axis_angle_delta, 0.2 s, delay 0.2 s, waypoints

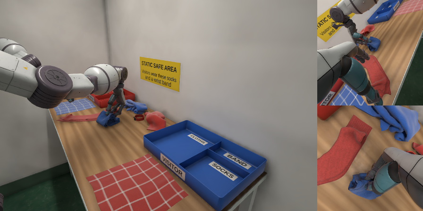R 689 66 51, -67 -18 -72, 70 19 -69, 3, tips 20 40 154, 31 61 154, 7 65 154. L 450 253 131, 7 -5 -100, -82 57 -8, 119, tips 21 14 152, 30 -130 153, 6 -130 154. Base. Camera 382 -884 477, 54 76 -36, 82 -57 1

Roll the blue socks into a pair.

right position: 2.0 0.6 -0.6; rotation: -0.47 0.88 0.02 1.2; gripper: 0.0; thumb: 0.5 3.8 -1.5; index: -0.3 -2.1 -1.1; middle: 0.0 -1.1 -0.5
left position: -0.1 -0.1 0.0; thumb: 0.0 -0.1 0.0; index: 0.0 0.0 0.0; middle: 0.0 0.0 0.0
base: 0.0 0.0 0.0
